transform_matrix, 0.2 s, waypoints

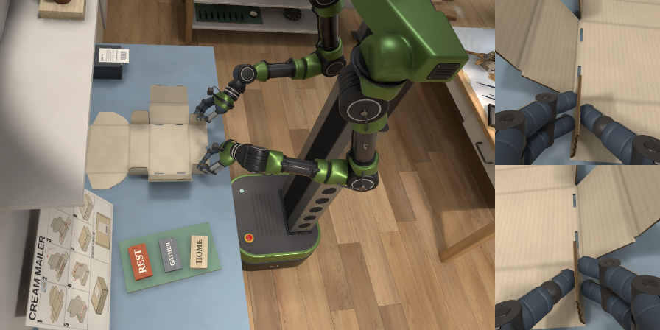R 422 -127 62, 71 -1 -70, -2 -100 -1, 1, tips 0 -9 146, 12 9 147, -12 9 147. L 428 95 62, 71 -3 -71, -4 -100 1, 0, tips 0 8 146, 12 -8 148, -12 -9 147. Base. Camera 587 846 1313, -21 -50 -84, -98 14 17
right matrix: 0.702 -0.020 0.712 0.422 -0.022 -1.000 -0.006 -0.127 0.711 -0.011 -0.703 0.062; gripper: 0.001; thumb: 0.000 -0.009 0.146; index: 0.012 0.009 0.147; middle: -0.012 0.009 0.147
left matrix: 0.705 -0.039 0.708 0.428 -0.022 -0.999 -0.033 0.095 0.709 0.008 -0.705 0.062; gripper: 0.000; thumb: 0.000 0.008 0.146; index: 0.012 -0.008 0.148; middle: -0.012 -0.009 0.147
base: 0.000 0.000 0.000

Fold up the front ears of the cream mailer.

right matrix: 0.691 -0.031 0.722 0.422 -0.022 -1.000 -0.022 -0.128 0.723 -0.001 -0.691 0.062; gripper: 0.000; thumb: 0.000 0.001 0.141; index: 0.012 0.002 0.143; middle: -0.012 0.000 0.143
left matrix: 0.696 -0.030 0.717 0.429 -0.022 -1.000 -0.021 0.097 0.718 -0.001 -0.696 0.061; thumb: 0.000 -0.011 0.134; index: 0.012 0.008 0.138; middle: -0.012 0.008 0.139
